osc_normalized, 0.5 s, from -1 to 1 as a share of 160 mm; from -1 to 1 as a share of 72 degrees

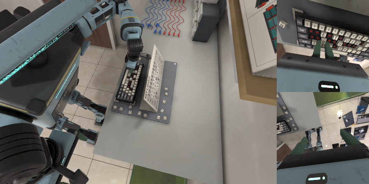R 344 -262 335, 0 0 -100, 0 -100 0, 110. L 350 285 49, -13 0 -99, 2 -100 0, 15. Base. Camera 530 -233 770, -12 46 -88, 97 24 -1

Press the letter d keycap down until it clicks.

[0.000, 0.000, 0.000, 0.000, 0.000, 0.000, -1.00, 0.000, -0.001, -0.003, 0.000, 0.000, 0.000, 0.46, 0.000, 0.000, 0.000]
